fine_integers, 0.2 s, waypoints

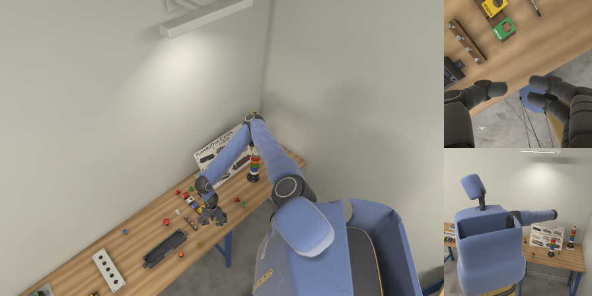R 433 -361 910, 1 0 -100, -96 -29 -1, 32, tips 0 -28 159, 15 26 160, -15 26 160. Base. Camera 220 346 2386, 14 -65 -75, -98 -19 -1
43310,-36097,91003,-25154,18702,-61,3181,0,-2812,15865,1517,2620,16015,-1517,2618,15997,0,0,0

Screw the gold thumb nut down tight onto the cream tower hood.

45837,-32006,88459,-25147,18696,-64,3197,0,-2788,15852,1517,2650,16028,-1517,2648,16010,-3,0,-2
